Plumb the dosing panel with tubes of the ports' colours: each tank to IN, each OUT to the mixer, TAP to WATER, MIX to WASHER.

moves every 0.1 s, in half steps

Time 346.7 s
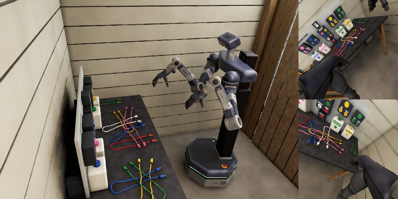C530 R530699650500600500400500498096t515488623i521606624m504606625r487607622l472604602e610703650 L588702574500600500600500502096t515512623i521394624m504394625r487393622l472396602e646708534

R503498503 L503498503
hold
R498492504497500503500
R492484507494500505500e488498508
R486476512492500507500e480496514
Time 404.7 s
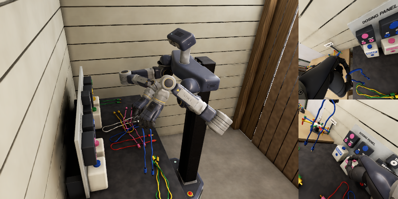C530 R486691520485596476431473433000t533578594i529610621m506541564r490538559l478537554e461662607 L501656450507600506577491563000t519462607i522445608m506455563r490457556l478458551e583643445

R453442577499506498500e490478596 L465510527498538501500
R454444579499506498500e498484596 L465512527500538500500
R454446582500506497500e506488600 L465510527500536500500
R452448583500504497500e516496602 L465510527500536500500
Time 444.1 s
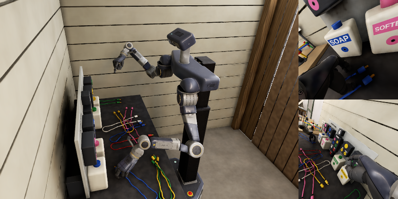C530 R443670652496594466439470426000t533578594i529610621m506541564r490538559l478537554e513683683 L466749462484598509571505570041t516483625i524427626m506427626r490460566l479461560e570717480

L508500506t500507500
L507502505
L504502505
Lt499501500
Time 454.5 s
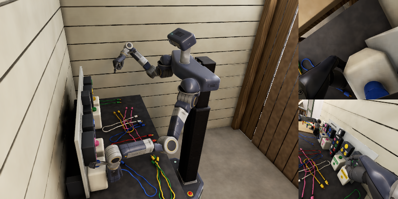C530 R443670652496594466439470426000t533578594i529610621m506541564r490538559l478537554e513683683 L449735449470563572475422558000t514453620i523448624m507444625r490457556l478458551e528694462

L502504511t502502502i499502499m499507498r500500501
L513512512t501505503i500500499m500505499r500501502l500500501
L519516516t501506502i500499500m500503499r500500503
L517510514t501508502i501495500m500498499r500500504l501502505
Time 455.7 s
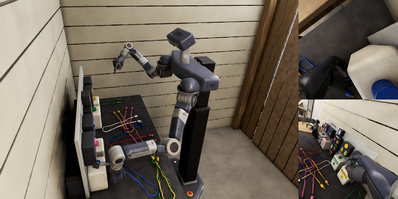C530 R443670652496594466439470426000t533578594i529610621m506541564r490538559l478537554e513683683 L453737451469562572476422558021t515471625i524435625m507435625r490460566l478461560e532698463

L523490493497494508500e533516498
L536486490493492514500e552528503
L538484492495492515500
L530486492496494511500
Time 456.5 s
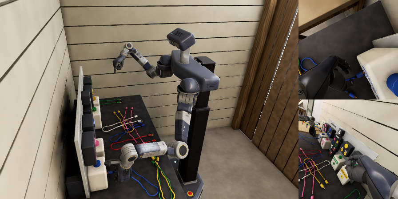C530 R443670652496594466439470426000t533578594i529610621m506541564r490538559l478537554e513683683 L460734449458561567481422560020t515471625i524435625m507435625r490460566l479461560e544705465

L502502506502494496500t500499500i500501500m500501500
L501506510503486492500t501492498i499502500m500503499r500500499l500500499
L497508515507482489500t500498500i500502500m500502500r500499500l501500500
L496510520508480485500t501490497i499503499m500504498r500499499l500500499
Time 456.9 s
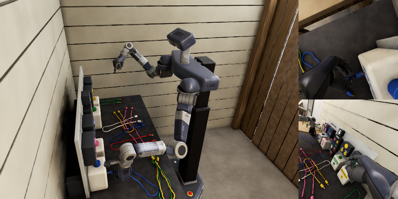C530 R443670652496594466439470426000t533578594i529610621m506541564r490538559l478537554e513683683 L459735451455562564470422554014t515467624i524437625m506438625r490460566l479461560e542705466

L494510518507482486500t502480492i499509497m499509496r500500497l501499498
L492508512505486490500t500497499i500501500m500501500r499500500l500499500
L492506509503492495500t500493497i500504499m500504499r500500498l500500499
L491504505t498514505i501496502m500495503r500500502l500500501
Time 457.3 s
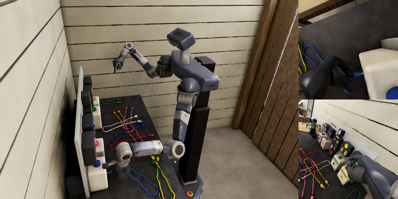C530 R443670652496594466439470426000t533578594i529610621m506541564r490538559l478537554e513683683 L457737454454563562460422549000t516456620i523442624m506442623r490460564l479461558e539705467

Lm500495503
Lm500493504
Lt500505501
Lt500495500i500504500m500503501
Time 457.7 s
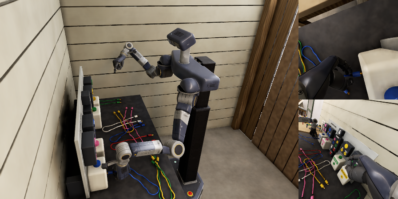C530 R443670652496594466439470426000t533578594i529610621m506541564r490538559l478537554e513683683 L457737454454563562460422549015t515468624i524439625m506436626r490460566l479461559e539705467

Lm500507499
Lt500495500i500505500m500508499
Lt500496500i500505500m500507499
Lt500501500i500505500m500507499
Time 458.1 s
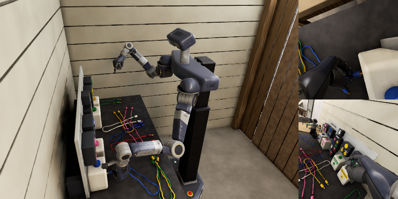C530 R443670652496594466439470426000t533578594i529610621m506541564r490538559l478537554e513683683 L457738454454563562460422549005t515464625i524444626m506443626r490460566l479461559e539705467

Li500505500m500507499
Li499500500m500507499
Lm500507499
Lm500508499
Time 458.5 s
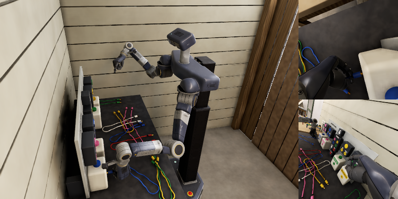C530 R443670652496594466439470426000t533578594i529610621m506541564r490538559l478537554e513683683 L457738454454563562460422549005t515467625i523445626m507447627r490460566l479461559e539705467

Lt502484495i499508497m499508495r500500499l500500499
Lt504470488i497516494m498514491r500500497l500500497
Lt505460480i496520491m497518487
Lr500500497l501499497
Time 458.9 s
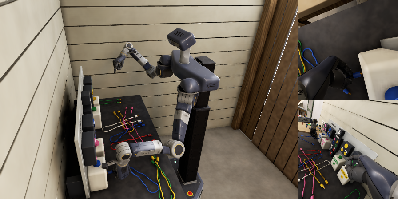C530 R443670652496594466439470426000t533578594i529610621m506541564r490538559l478537554e513683683 L457738454454563562461422549001t514464624i523448625m507448626r490460564l478460557e539705467

Lr500500497l501499498
Lt505466483i497517492m498517490l501499498
Lt506463481i496519491m497519489r500500497l500500498
Ll500500498
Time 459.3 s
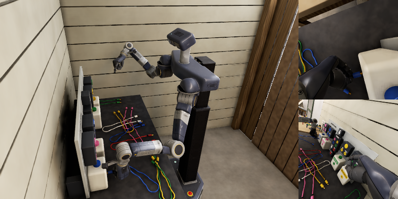C530 R443670652496594466439470426000t533578594i529610621m506541564r490538559l478537554e513683683 L457737454454563562461422549000t514464624i523448625m506449626r490460560l479460554e539705467

Lm498519488r500499497l500500498
Lt506462480i494519491l500499498
Lr500499498
L496498501l500499499
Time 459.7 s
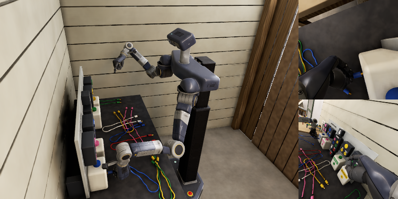C530 R443670652496594466439470426000t533578594i529610621m506541564r490538559l478537554e513683683 L457738454454563562460422549000t514464624i525449625m507449626r490459557l478459552e539705467

L492496499r499499499
L489492496m497520488
L486490496500500503500r500499499l500500499
L485492497r500499499
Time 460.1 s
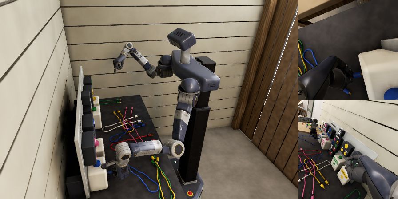C530 R443670652496594466439470426000t533578594i529610621m506541564r490538559l478537554e513683683 L457737453454563563460422548000t514464624i524449625m507449626r490458557l478458551e538704466

Lt506461480
Lm497519488
hold
Li494519491
L482496500
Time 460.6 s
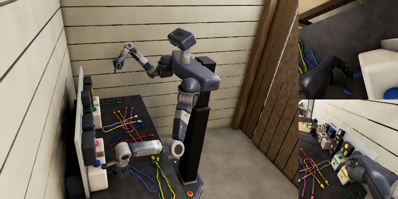C530 R443670652496594466439470426000t533578594i529610621m506541564r490538559l478537554e513683683 L457737453454563563460422548000t514463624i524449626m507449626r490457556l478458551e538704466

L477496498
L473496499
L469498500i495520490
L469498500
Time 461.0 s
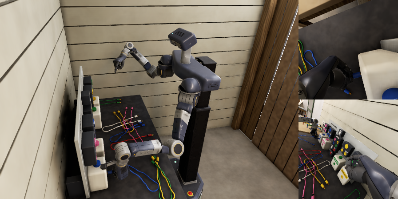C530 R444670652496594466439470426000t533578594i529610621m506541564r490538559l478537554e513683683 L456737453454563563459423548000t513463624i523449626m506449626r490457556l478458551e536703466

hold
hold
hold
hold
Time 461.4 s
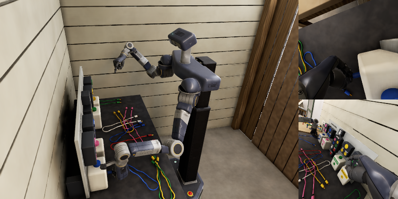C530 R444670652496594466439470426000t533578594i529610621m506541564r490538559l478537554e513683683 L456737453454563563459423548000t513463624i522448626m506449626r490457556l478458551e536703466

L467498502
L463498503
L459498504
L454500502
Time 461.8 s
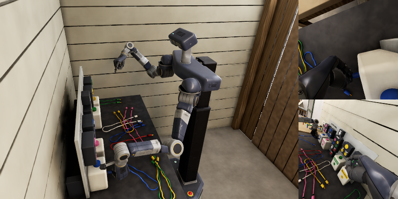C530 R444669652495594466439470426000t533578594i529610621m506541564r490538559l478537554e513683683 L456737453455563563459423548000t513463624i522448626m506449626r490457556l478458551e535702466

L454500502
hold
Li496521490
hold
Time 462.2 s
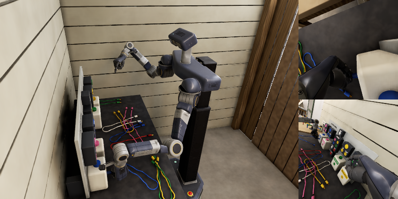C530 R444669652496594466439470426000t533578594i529610621m506541564r490538559l478537554e512683683 L455738453455563563459423548000t513463624i523448626m506449626r490457556l478458551e534702466

L463496506
L470496508
L480498507
L491500508e513504500
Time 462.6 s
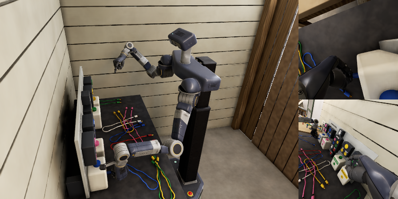C530 R444670652496594466439470426000t533578594i529610621m506541564r490538559l478537554e513683683 L455738453454563562459422548000t513463624i523448626m506449626r490457556l478458551e535703466

L502500509
L503500510t505472487i497514493m498513492r500500502l500501501
Lt503486496i499504498m499504497r500501503l501501503
L501498510t501506500i500490500m499489499r500502508l501502507
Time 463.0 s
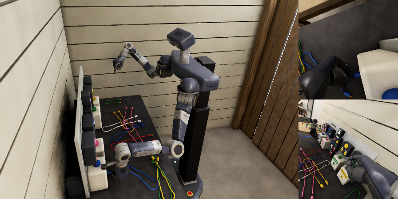C530 R443670652496594466439471426000t533578594i529610621m506541564r490538559l478537554e513683683 L455738453453563562460422549001t515463624i525447626m508446626r490458558l478459553e538704466

Lt500508500i499486500m497488499r500501505l501501505
Lt500510500i500487499m498489498
Lt500506500i499493499m499494499r500500502l500500502
Lt500501500i499499500m500499500
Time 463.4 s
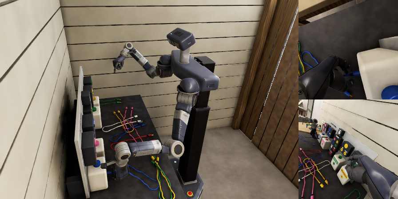C530 R443670652496594466439470426000t533578594i529610621m506541564r490538559l478537554e513683683 L455738454453563562461422549022t515471624i524434625m506434624r490459564l479460557e538704466

Li499502500r500500502l500500502
L507498496m500502501r500500502
L513496497
L526490494m500501500r500501501l501501501
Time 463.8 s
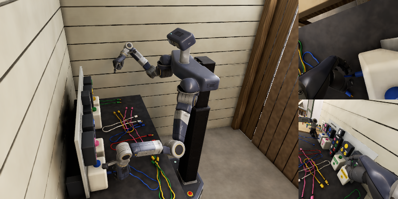C530 R443670652496594466439470426000t533578594i529610621m506541564r490538559l478537554e513683683 L457737454453563562461422549020t515471624i524436625m506436625r490459566l478460559e539705466

L536484493
L536484493
L529488494
hold
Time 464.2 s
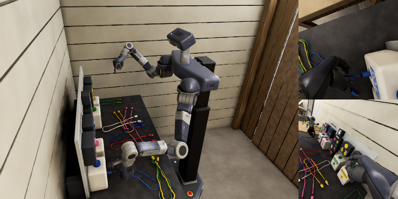C530 R443670652496594466439470426000t533578594i529610621m506541564r490538559l478537554e513683683 L464734452453563562461422549020t515471624i524436625m506436625r490460566l479461560e544706466

L504498499
hold
hold
L500494494497504500500
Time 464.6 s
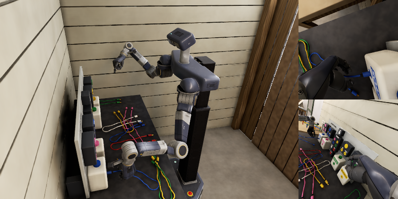C530 R443670652496594466439470426000t533578594i529610621m506541564r490538559l478537554e513683683 L464734452453563562461422549020t515471624i524436625m506436625r490460566l479461560e544706466

L497488487495508497500m500499500
L492480472488514495500
L489474459482520494500t500501500i500499500
L490472451479526494500
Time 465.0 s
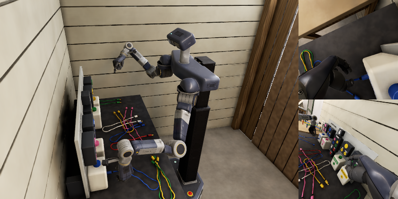C530 R443670652496594466439470426000t533578594i529610621m506541564r490538559l478537554e513683683 L462730445464571561465429561020t515471624i524435625m506435625r490460566l479461560e540700462

L493472448478528495500
L497472450476528497500
L501474452475528498500m500499500e495464475
L504478462474528501500e503474479
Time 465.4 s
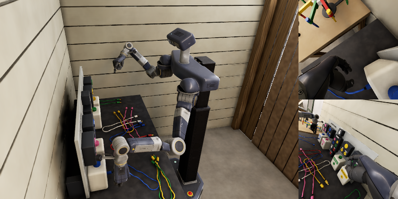C530 R443670652496594466439470426000t533578594i529610621m506541564r490538559l478537554e513683683 L462725435477581554477441577021t515471624i524435625m506435625r490460566l479461560e537691456

L506484474474528501500t500501500
L511488488474528501500
L514490504476528502500i500499500
L517498523477526504500
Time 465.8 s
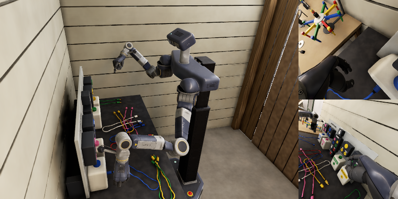C530 R443670652496594466439470426000t533578594i529610621m506541564r490538559l478537554e513683683 L464723432488591540498459591023t515472624i524434625m506434625r490460566l479461560e541691454

L520504538475526505500m500499500
L523508554477528507500
L522512568478528508500e547538521
L522518581478528508500
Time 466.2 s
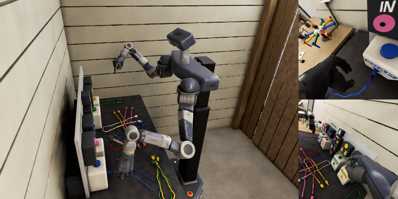C530 R443670652496594466439470426000t533578594i529610621m506541564r490538559l478537554e513683683 L469725444490596526520477595024t515472624i524434625m506433625r490460566l479461560e551699458

L521522592478528508500
L518526598479528510500e542546543
L515530598481528511500e545542546
L511530593482526513500e542538546
